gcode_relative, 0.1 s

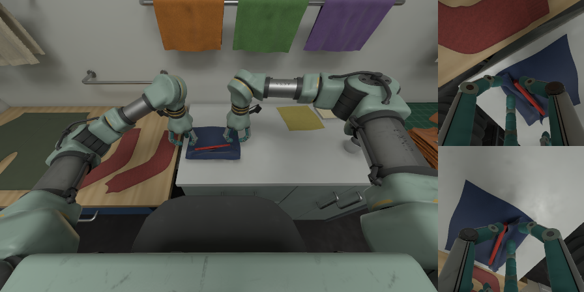R 516 -72 501, 5 0 -100, -100 -1 -5, 30, tips 0 -23 147, 20 11 147, -20 12 147. L 499 138 502, 4 -1 -100, 100 1 4, 34, tips 0 25 147, 22 -12 146, -21 -13 146. Base. Head 0 52. Camera 102 0 970, 62 0 -79, 0 -100 0

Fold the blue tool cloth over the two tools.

T1 G91 G1 X-2.1 Y-0.3 Z-3.4 A0.0 B0.5 C0.0 S30.2
T2 G91 G1 X-3.2 Y0.0 Z-3.7 A0.0 B0.5 C0.2 S33.3
